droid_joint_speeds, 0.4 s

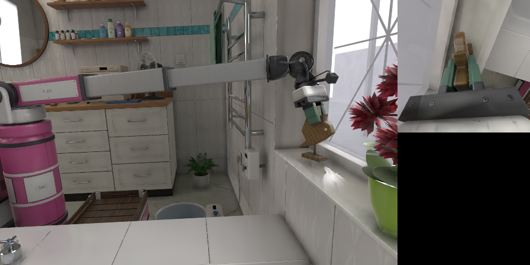R joints 16 93 333 327 -18 -77 49, 1121 -406 810, 17 -36 -92, -90 -44 1, 18. Camera 743 -1155 943, 1 98 -20, 100 -2 -4

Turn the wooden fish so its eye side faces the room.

[-0.02, -0.01, 0.030, 0.030, -0.15, -0.23, 0.68, 1.00]
